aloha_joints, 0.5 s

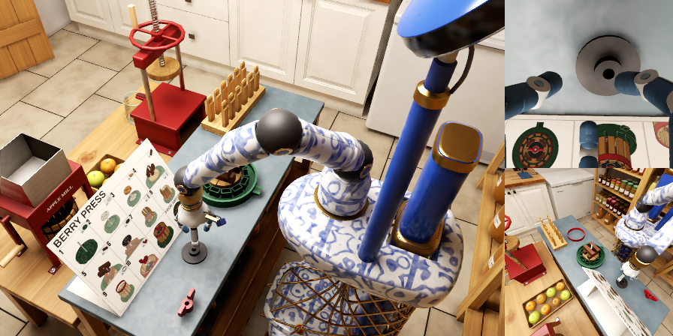R joints -63 43 -37 111 39 39 -58, 421 241 80, 1 -1 -100, 50 87 -1, 51, tips 0 -34 147, 29 16 146, -29 17 146. Torso joints 579. Base. Camera -25 831 1164, 28 -62 -74, -91 -42 1
[-1.102, 0.755, -0.637, 1.939, 0.681, 0.672, -1.009, 0.36, 0.000, -0.034, 0.147, 0.029, 0.016, 0.146, -0.029, 0.017, 0.146, 0.579, 0.000, 0.000, 0.000]

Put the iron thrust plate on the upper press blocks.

[-1.107, 0.794, -0.604, 1.912, 0.711, 0.648, -0.992, 0.36, 0.000, -0.034, 0.147, 0.029, 0.017, 0.146, -0.029, 0.017, 0.147, 0.579, 0.000, 0.000, 0.000]
